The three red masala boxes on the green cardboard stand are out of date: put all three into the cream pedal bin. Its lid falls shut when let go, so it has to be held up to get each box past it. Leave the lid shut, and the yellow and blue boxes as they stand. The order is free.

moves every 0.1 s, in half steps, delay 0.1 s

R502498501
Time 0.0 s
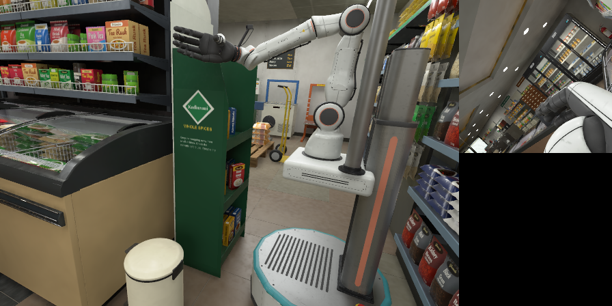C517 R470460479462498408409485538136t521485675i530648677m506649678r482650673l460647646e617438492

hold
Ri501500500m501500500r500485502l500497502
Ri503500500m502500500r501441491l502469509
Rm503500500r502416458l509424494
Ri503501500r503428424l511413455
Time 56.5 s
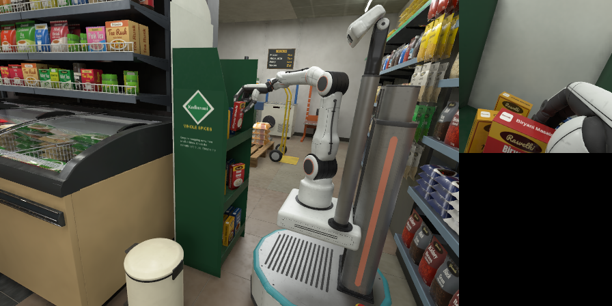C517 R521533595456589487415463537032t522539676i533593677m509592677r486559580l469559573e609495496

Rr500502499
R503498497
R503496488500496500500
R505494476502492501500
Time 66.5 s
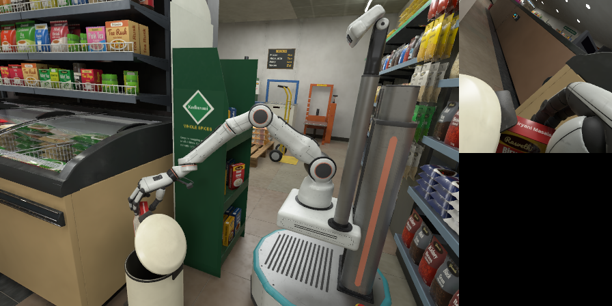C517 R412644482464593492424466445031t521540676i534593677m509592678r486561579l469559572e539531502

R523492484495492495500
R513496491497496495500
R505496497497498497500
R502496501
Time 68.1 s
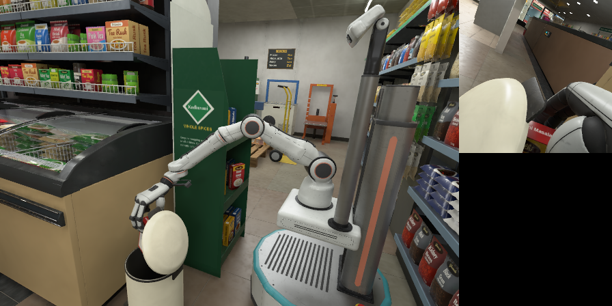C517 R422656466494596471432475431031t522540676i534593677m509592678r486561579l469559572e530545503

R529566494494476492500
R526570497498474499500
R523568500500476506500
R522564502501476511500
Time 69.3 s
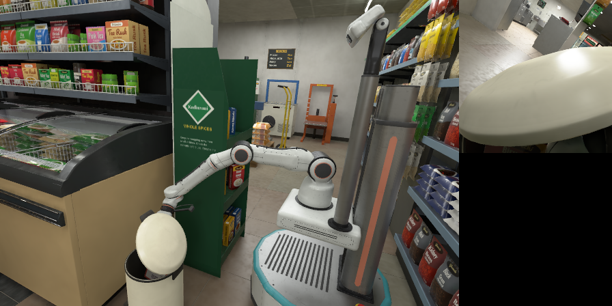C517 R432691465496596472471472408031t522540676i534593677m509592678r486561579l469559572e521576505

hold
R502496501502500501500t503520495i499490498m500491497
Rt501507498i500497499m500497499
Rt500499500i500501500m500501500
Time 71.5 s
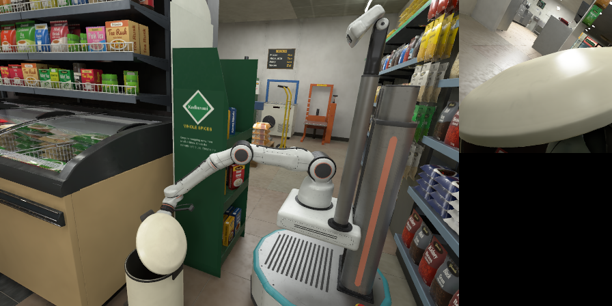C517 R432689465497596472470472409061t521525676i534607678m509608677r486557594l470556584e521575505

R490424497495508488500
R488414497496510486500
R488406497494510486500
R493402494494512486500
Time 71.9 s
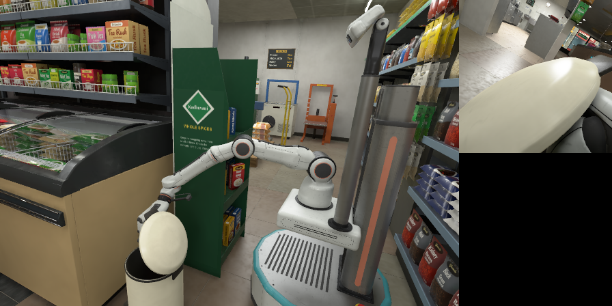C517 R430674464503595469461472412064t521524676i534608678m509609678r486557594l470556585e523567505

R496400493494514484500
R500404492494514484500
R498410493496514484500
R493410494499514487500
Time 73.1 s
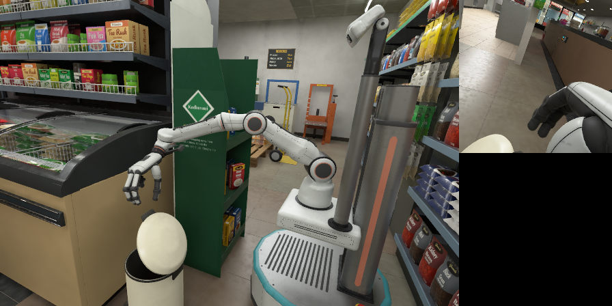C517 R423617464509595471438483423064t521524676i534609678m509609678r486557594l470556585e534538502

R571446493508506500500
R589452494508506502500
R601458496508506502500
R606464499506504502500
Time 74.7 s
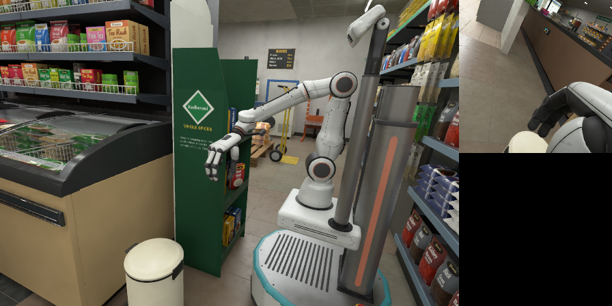C517 R503596478494598480424483437064t521524676i534609678m509609678r486557594l470556585e619496492

R575504580498508499500
R570506582498510501500
R566508588496514501500
R560510594496516499500
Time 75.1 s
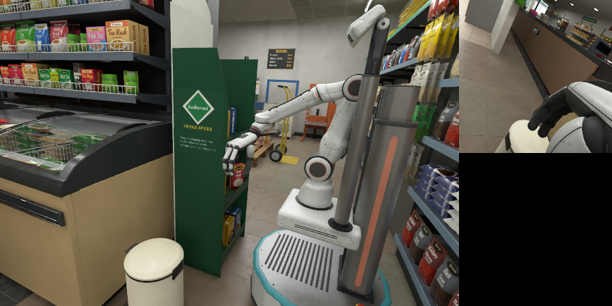C517 R519596495489597477420478444064t521524676i534609678m509609678r486557594l470556585e629498483

R548512601496518499500
R539514605496522501500
R534518607495526503500
R530520606497528503500
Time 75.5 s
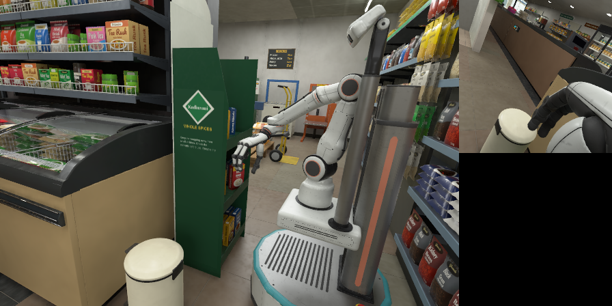C517 R530599515482595474414472458064t521524676i534609678m509609678r486557594l470556585e622498478

R527524603496530505500
R527526601496534507500
R526526599496534507500
R522524596498536508500
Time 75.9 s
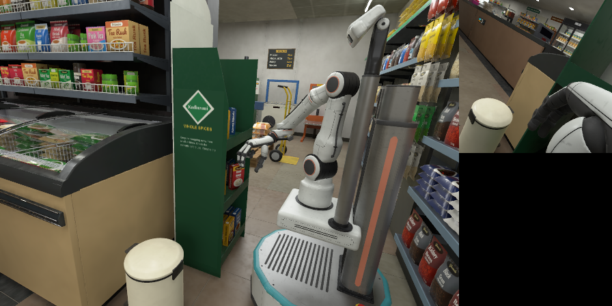C517 R536603536470592475408465480064t521524676i534609678m509609678r486557594l470556585e613496486

R518522590498536508500
R516520588498536508500
R513518587500536508500
R511514586500536508500
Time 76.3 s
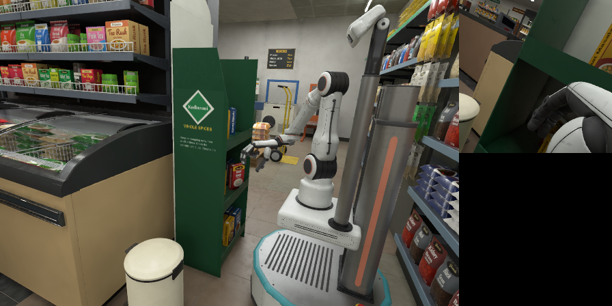C517 R539608556458589481409458506064t521524676i534609678m509609678r486557594l470556585e609495497

R509514584500536508500
R507514583500538508500
R507512577500536506500
R507512579500538506500
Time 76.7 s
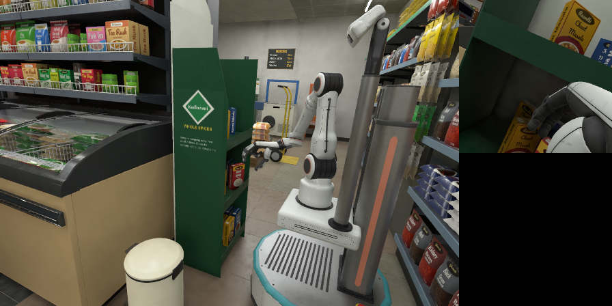C517 R540612574448585492417453530064t521524676i534609678m509609678r486557594l470556585e608496506

R505510578500538508500
R501510575498538508500
R497508570498536506500
R491506560501532504500
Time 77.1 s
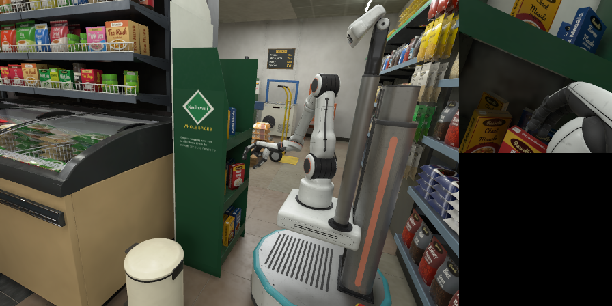C517 R541614590444582505431450552064t521524676i534609678m509609678r486557594l470556585e608497512

R483502545501526502500
R479500531502522501500
R477500521502516501500
R482500512500510500500
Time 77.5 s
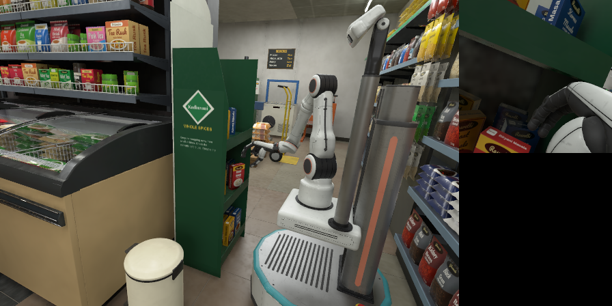C517 R538615601444582515443449565064t521524676i534609678m509609678r486557594l470556585e606497514

R490500505
hold
hold
hold
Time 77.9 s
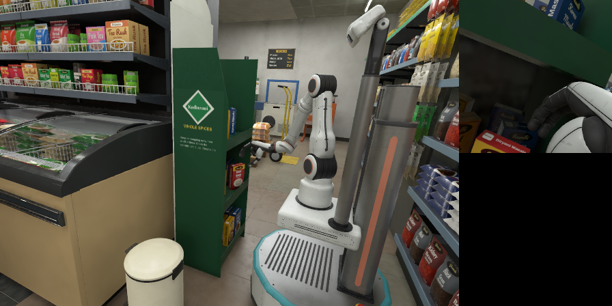C517 R536615602445582517446450568064t521524676i534609678m509609678r486557594l470556585e605497513

hold
R498500501
hold
R500500500
hold
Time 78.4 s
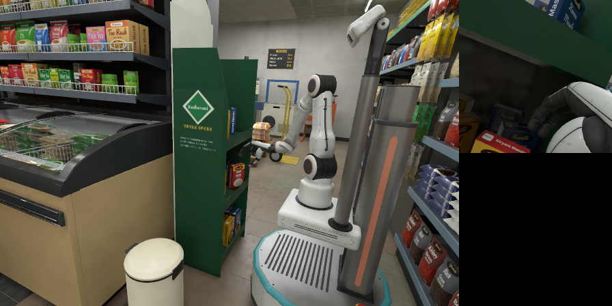C517 R535616602445582517446449567064t521524676i534609678m509609678r486557594l470556585e605497514

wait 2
R492506498
R485512496499500498500
R476520495495502495500
R470526496493502494500
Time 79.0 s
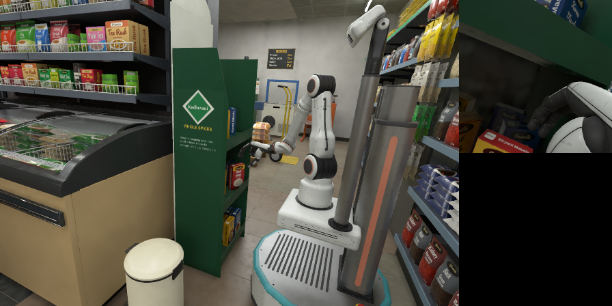C517 R534617602446582517446450568064t521524676i534609678m509609678r486557594l470556585e604498515

R471536500493502494500
R476542504493504494500
R484542504495506495500
R493536502496506493500
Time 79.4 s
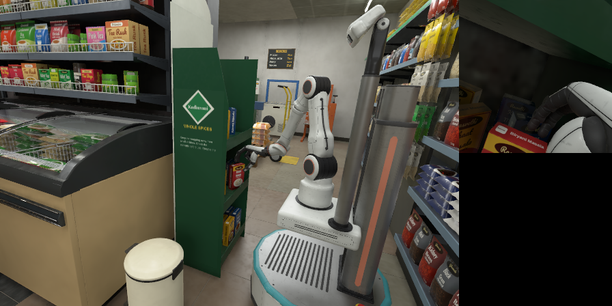C517 R528625602450586513445457572064t521524676i534609678m509609678r486557594l470556585e600499520

R499530502495504495500
R500518500497502497500
R502510499
hold
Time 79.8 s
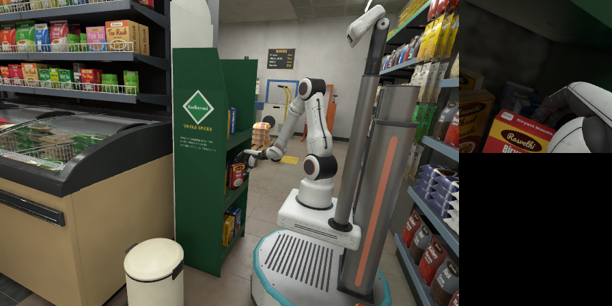C517 R527632602454588512446461575064t521524676i534609678m509609678r486557594l470556585e598501524

R500498500
hold
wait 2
Rt500506500i500496500m500495500
hold
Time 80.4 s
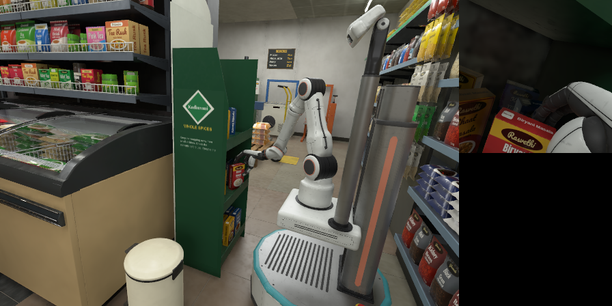C517 R527632602454588512446461575064t521524676i534608678m509609678r486557594l470556585e598501524

Ri500496500m500495500
Rt500504500i500496500m500495500
Rt500503500i500496500m500495500
Rt500503500i500496500m500495500
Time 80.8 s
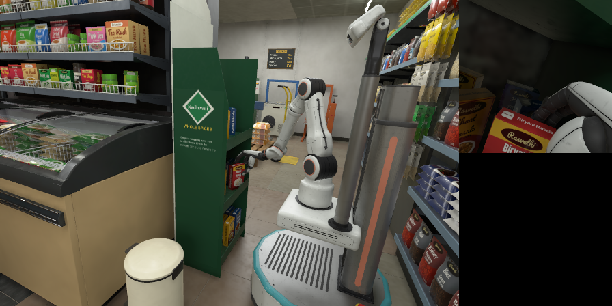C517 R527632602454588512446461575051t522530676i534603678m509602678r486557594l470556585e598501524

Rt500503500i500496500m500495500
Rt500504500i500496500m500495500
Ri500496500m500495500
Rt500504500i500496500m500495500
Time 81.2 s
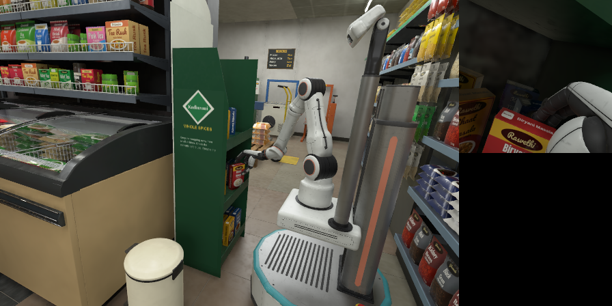C517 R527632602454588512446461575042t522534677i534598678m509596678r486557594l470556585e598501524

Rt499504500i500496500m500495500
Rt499499500i499500500m500499500
Rt500510498i499497499m500496498r500500498l500500499
Rt501521495i499492498m500491496r500500496l500500496
Rt502529492i499487497m499487495l501500496
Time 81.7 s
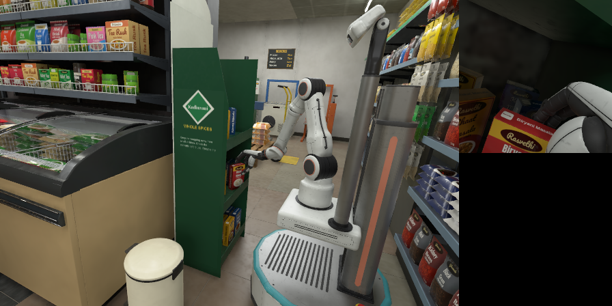C517 R527632602454588512446461575038t522535677i533596678m509593678r486557594l470556584e598501524

Rm499487495r500500496l501501496
R500494500t502527492i498487497m499486495r499500496l501501496
R500486500t503527492r499500496
R498476499r500501496l500501497
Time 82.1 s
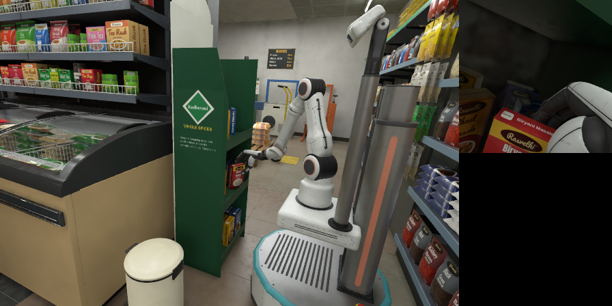C517 R527632602454588512446462575033t521538676i534593677m509591677r486557588l470557579e598501524

R498466499r500501496l500501497
R498460499
R498462501t502528492r500501496l500501497
R498468501
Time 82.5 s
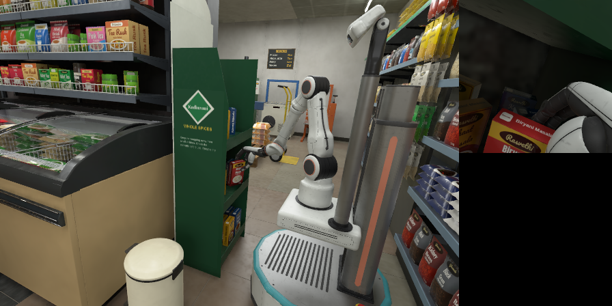C517 R527626602454588512446461575032t522538676i533593677m509591677r486558584l470558575e600499518

R500476500
R500484500r499502498l500501498
R500492500
hold
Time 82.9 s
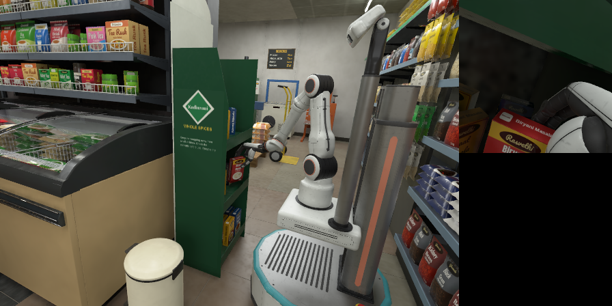C517 R526621603454588512446462575032t522539676i533593677m509591677r486559581l469559573e602498514

hold
R508498494502498501500
R515494485503492503500
R523490477505486504500
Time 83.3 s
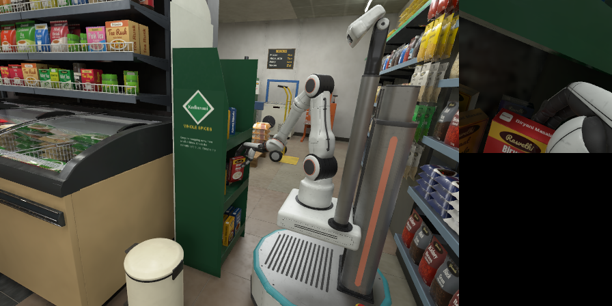C517 R527620602454588512445461574032t522539676i533593677m509591677r486560580l469560572e602498513

R527488470505482504500
R532484461503476503500
R534480454503470503500
R530480446504466501500
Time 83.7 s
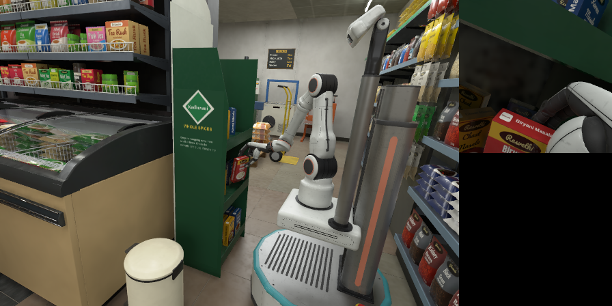C517 R532617596450586509437457564032t522539676i533593677m509591677r486560580l469560572e605497510

R525480441504464499500
R518482437502464499500
R513482431503462497500
R507484431504462495500
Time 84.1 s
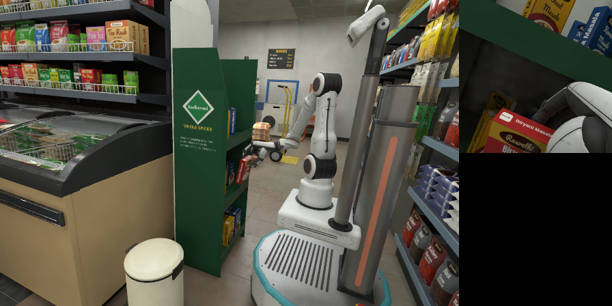C517 R538613582449586500423454545032t522539676i533593677m509591677r486560580l469560572e608496506

R501484430504462493500
R497484430504462493500
R496482428504462495500
R492480425504462495500
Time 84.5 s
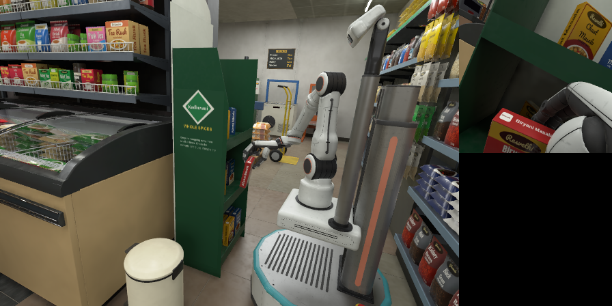C517 R539610567454588491412457520032t522539676i533593677m509591677r486560580l469560572e609495499

R488478426504464493500
R485476423506462493500
R483476420505462495500
R481474420505462497500
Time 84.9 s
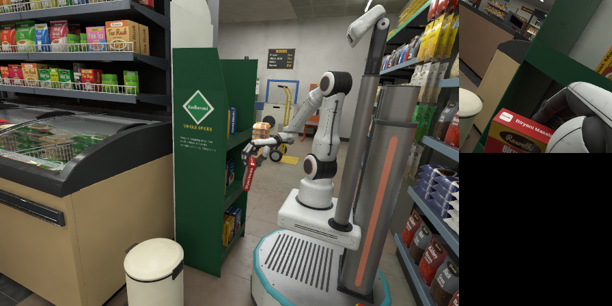C517 R537606550463591483408461493032t522539676i533593677m509591677r486560580l469560572e610495491

R478474419507464498500
R475472414507464498500
R474474409506464500500
R469476404508464502500
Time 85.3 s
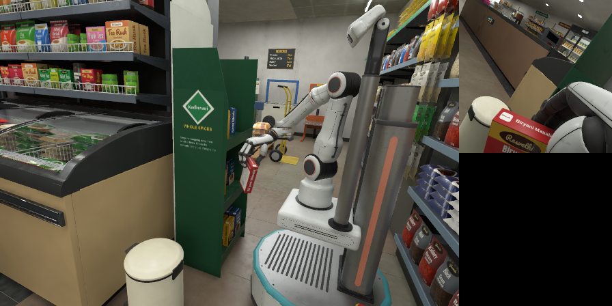C517 R533601532471594480412466466032t522539676i533593677m509591677r486560580l469560572e615496482

R464478402508466502500
R457484404505470504500
R447494410504476507500
R433506421501484511500
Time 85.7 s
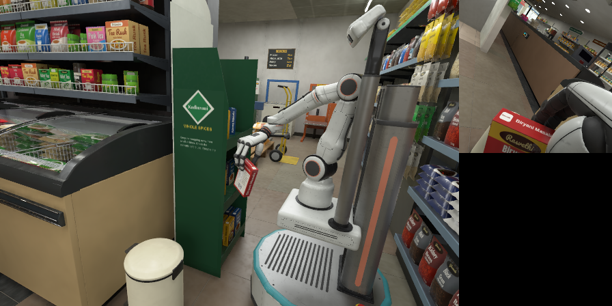C517 R526597512477595480423469443032t522539676i533593677m509591677r486560580l469560572e623498479

R422516430499494512500m500488497r500501499
R415524442499502512500
R412528450498508514500
R410530458499512512500
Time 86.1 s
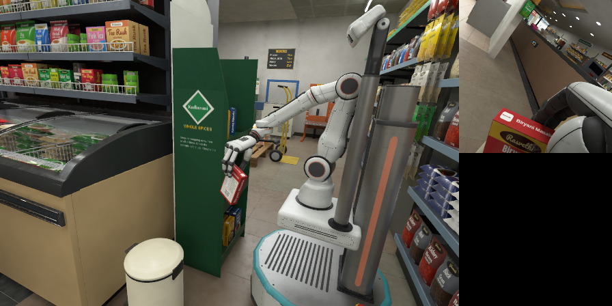C517 R510600496473594481429467438032t522539676i533593677m509591678r486561579l469560572e622497487

R407532463499516510500
R403534468501518511500
R402534472502520509500
R403532476502520507500
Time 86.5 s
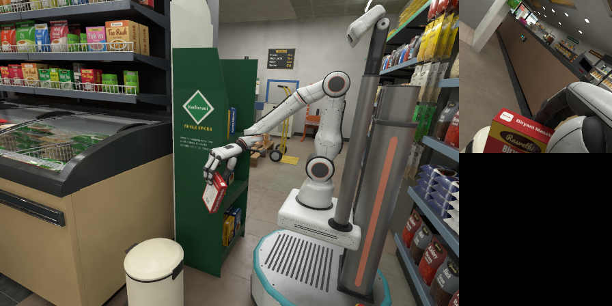C517 R489608488466593485425464444032t522539676i533593677m509591678r486561579l469560572e609495495

R401532482502522507500
R401532488503522505500
R402532495503520503500
R399532504503520503500
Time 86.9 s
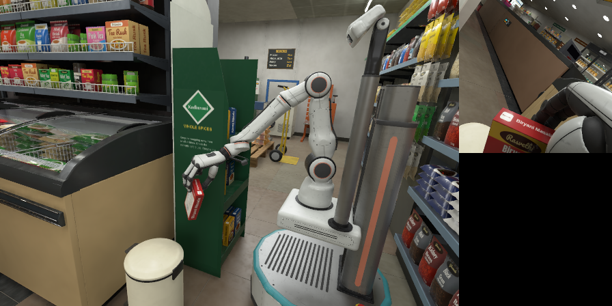C517 R467615485463593492418464455032t522539676i533593677m509591678r486561579l469560572e591497498

R401532513503520505500
R405534521502518507500
R405536527501518504500
R406538531501518504500
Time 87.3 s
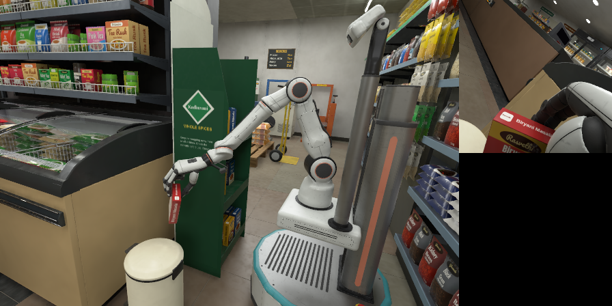C517 R446623487462592499413464466032t522539676i533593677m509591678r486561579l469560572e572504498

R410540530500516506500t501527492i499489497m499487495
R410546532500516506500
R414550532500516506500
R421556529499516504500
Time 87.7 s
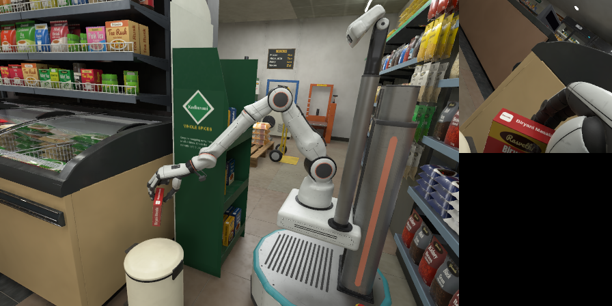C517 R425633494461592504410463477032t521539676i533593677m509591678r486561579l469560572e554515499

R426566527499516504500
R435576523497514503500
R444584521496514501500
R454594522496512499500
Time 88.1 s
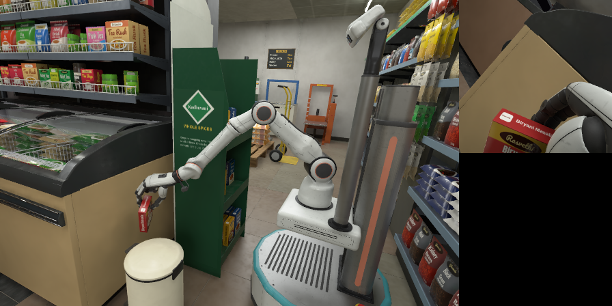C517 R409648500461592506408462487032t521539676i533593677m509591678r486561579l469560572e539530500

R467598522496510499500
R481598522496508499500
R492598521494506498500
R498596520495506496500
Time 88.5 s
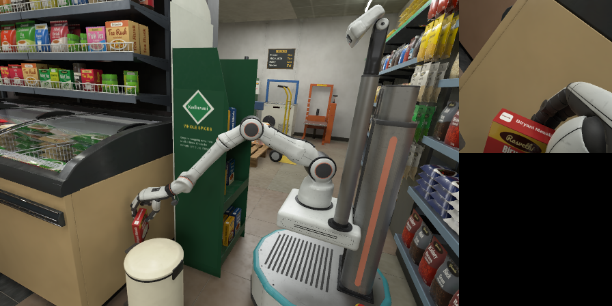C517 R401669505464593506407465495032t521539676i533593677m509591678r486561579l469560572e529547502

R501586517497504497500
R505572512496502499500
R507560506496502499500
R503540503
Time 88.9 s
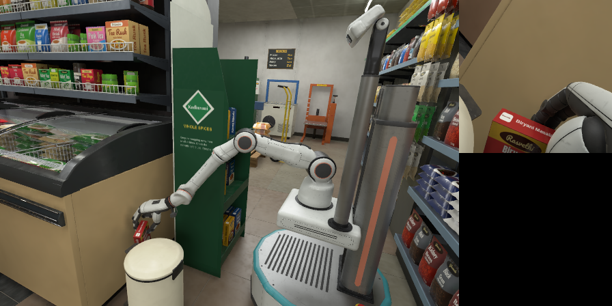C517 R401688508468595503405468499032t521539676i533593677m509591678r486561579l469560572e524562504

R504526501t503527492
R502510501500500500500
hold
hold
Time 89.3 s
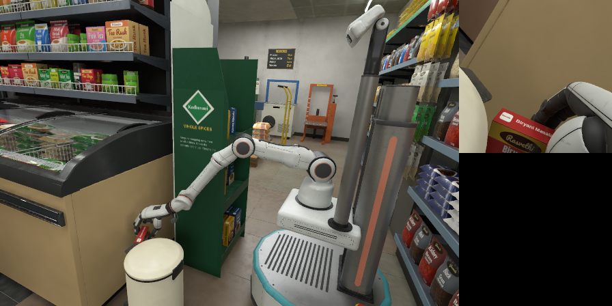C517 R402695509468595503405468500032t521539676i533593677m509591678r486561579l469560572e523567504

hold
R502498501
hold
hold
R502496501
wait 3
R496502493498498501500
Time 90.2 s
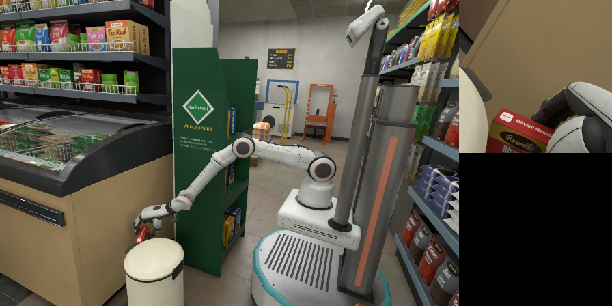C517 R402695509468595503405468500032t521539676i533593677m509591678r486561579l469560572e523567504

R492508485495496505500
R490514478494494507500
R486514475494494507500
R487512471492492506500
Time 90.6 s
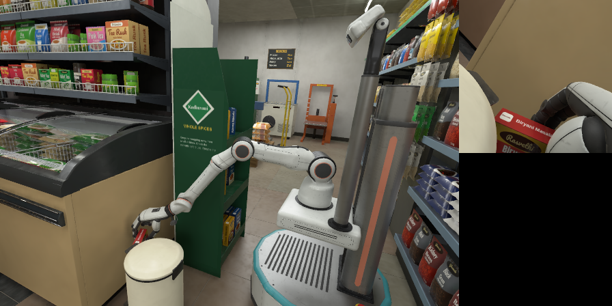C517 R400697505466594499406466498032t521539676i533593677m509591678r486561579l469560572e522571504

R489508472492490506500
R491498474494490507500
R492484477496492505500
R496468486499492504500
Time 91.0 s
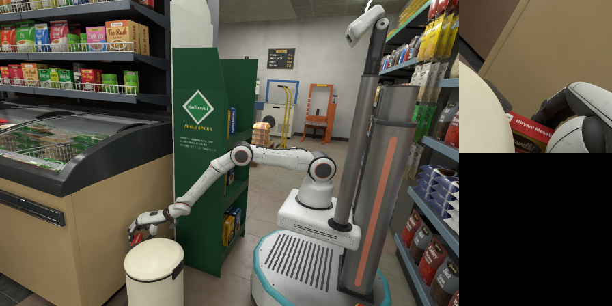C517 R397699499462592492408462493032t521539676i533593677m509591678r486561579l469560572e521576504

R497458495502494501500
R498450499504496499500
R501446498504494501500
R503442497504492501500
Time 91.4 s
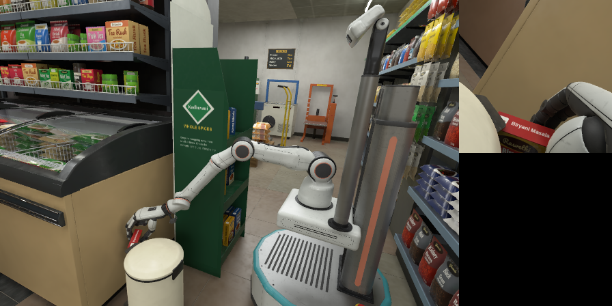C517 R396690497462592492409461488031t521540676i533593677m509591678r486561579l469560572e522571504

R505438495504492499500
R509434490506490500500
R512434489508488500500
R512432487508488500500
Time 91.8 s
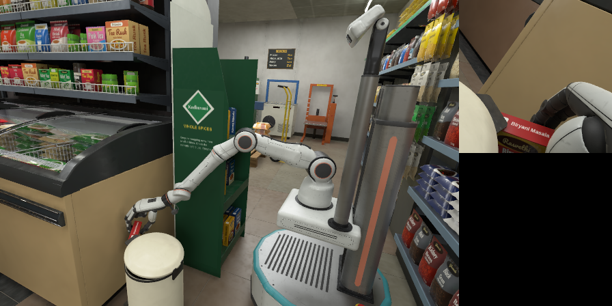C517 R397677496462592494410461480031t521540676i533593677m509591678r486561579l469560572e524560504

R513432485508486500500
R515434484508484502500
R519436485508484502500
R521436483508484500500
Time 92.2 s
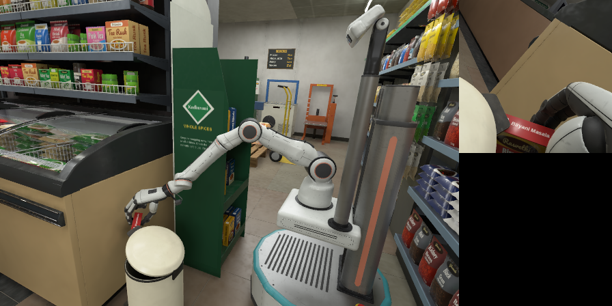C517 R400663493461592497413462468031t521540676i533593677m509591678r486561579l469560572e528548503

R524436480508482500500
R531442478504482499500
R536448475502482499500
R541454472499480496500
